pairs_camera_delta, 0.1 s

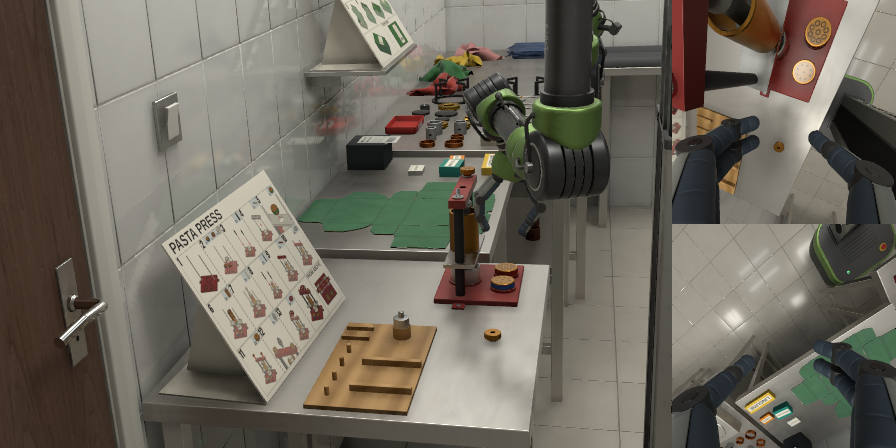R 577 -339 2171, 6 95 32, -72 26 -65, 64, tips 0 -41 145, 12 40 147, -12 40 147. L 308 1 1728, -15 93 33, 99 15 0, 53, tips 0 36 145, 12 -35 146, -12 -34 146. Base. Camera 1522, -7 -95 -32

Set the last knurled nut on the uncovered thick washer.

R: position x=+0 y=+0 z=+0 grip=+1 thumb thumb_x=+0 thumb_y=+0 thumb_z=+0 index index_x=+0 index_y=+1 index_z=+0 middle middle_x=+0 middle_y=+1 middle_z=+0 | L: position x=-11 y=+68 z=-41 rotation rx=-0.1 ry=+0.3 rz=-5.8 thumb thumb_x=+0 thumb_y=+0 thumb_z=+0 index index_x=+0 index_y=+0 index_z=+0 middle middle_x=+0 middle_y=+0 middle_z=+0 | base forward=+0 left=+0 turn_left=+0.0
